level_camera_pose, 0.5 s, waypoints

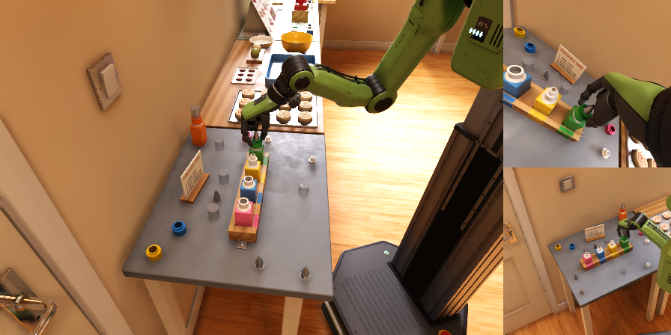R 1 540 752, 0 100 0, -99 0 12, 8, tips -1 29 125, 30 60 125, 6 44 70, -10 42 62. Base. Camera 657, -1 65 76, 100 2 0
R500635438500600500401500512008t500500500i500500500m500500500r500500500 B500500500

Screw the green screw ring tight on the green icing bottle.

R500635438500600500401500512000t518512497i490487494
